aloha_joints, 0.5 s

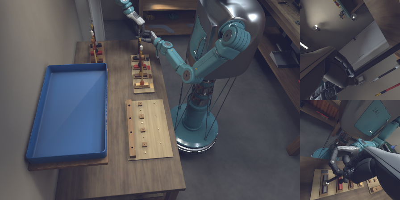R joints 95 38 -106 77 130 -87 -109, 436 -210 234, 0 -1 -100, -80 60 -1, 1, tips 15 40 124, 24 52 125, 6 59 126. L joints 29 -5 -72 78 -76 -20 13, 439 -226 203, 97 -26 0, 26 96 -11, 2, tips 10 -23 125, 20 -39 111, 5 -41 110. Torso joints 395. Base. Camera 536 1050 1104, -10 -63 -77, -99 11 4
[0.503, -0.086, -1.260, 1.369, -1.333, -0.341, 0.226, 0.02, 0.010, -0.023, 0.125, 0.020, -0.039, 0.111, 0.005, -0.041, 0.110, 1.665, 0.667, -1.841, 1.352, 2.264, -1.525, -1.911, 0.01, 0.015, 0.040, 0.124, 0.024, 0.052, 0.125, 0.006, 0.059, 0.126, 0.395, 0.000, 0.000, 0.000]

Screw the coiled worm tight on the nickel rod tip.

[0.500, -0.087, -1.259, 1.371, -1.330, -0.342, 0.220, 0.00, 0.012, -0.047, 0.120, 0.021, -0.030, 0.104, 0.004, -0.034, 0.106, 1.790, 1.010, -1.988, 1.813, 2.100, -0.804, -0.915, 0.00, 0.015, 0.047, 0.122, 0.023, 0.050, 0.124, 0.006, 0.052, 0.123, 0.395, 0.000, 0.000, 0.000]
